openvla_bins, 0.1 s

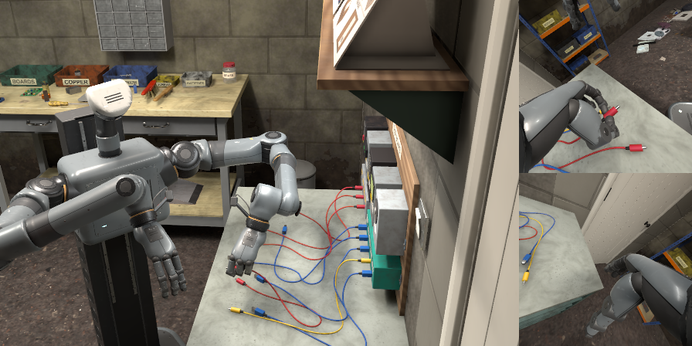R -223 248 1310, 3 89 45, 57 35 -74, 96, tips 17 -13 122, 29 106 123, 6 107 125, -18 107 121. L -57 273 1502, -11 80 59, 36 -52 77, 0, tips 28 -34 107, 25 -56 109, 6 -44 66, -13 -40 58. Base. Camera 1002, -3 -89 -45

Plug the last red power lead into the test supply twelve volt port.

128 128 128 128 128 128 255 128 128 128 128 128 128 128 128 128 128 128 128 134 108 120 133 145 125 0 128 128 128 128 128 128 128 128 128 128 128 128 128 128 128
